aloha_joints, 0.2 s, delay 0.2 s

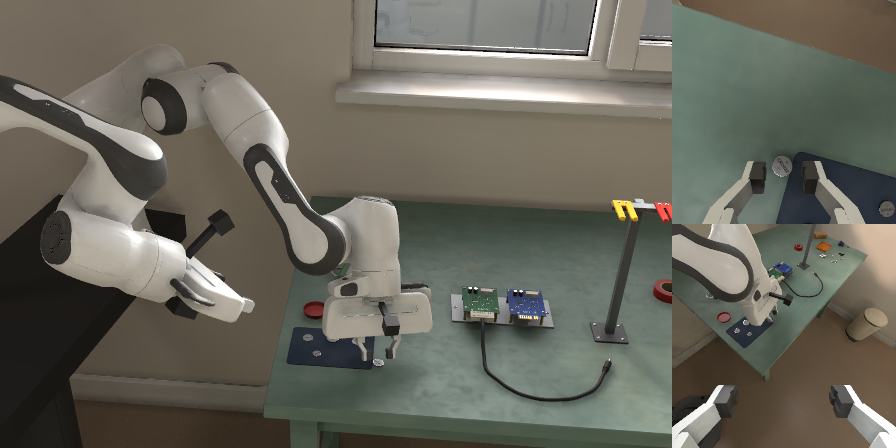R joints 14 -11 -1 139 86 25 67, 595 -226 292, 58 58 -58, 76 -64 12, 80. L joints 24 55 0 75 36 34 114, 777 12 28, 17 -44 -88, -89 -45 5, 31. Camera 1013 -1158 1024, -23 82 -52, 96 27 1
[0.423, 0.966, -0.004, 1.312, 0.629, 0.598, 1.998, 0.39, 0.241, -0.196, -0.014, 2.423, 1.493, 0.445, 1.168, 1.00]

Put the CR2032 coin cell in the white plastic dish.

[0.423, 0.992, -0.001, 1.294, 0.630, 0.591, 1.995, 0.00, 0.241, -0.196, -0.014, 2.423, 1.493, 0.445, 1.168, 1.00]
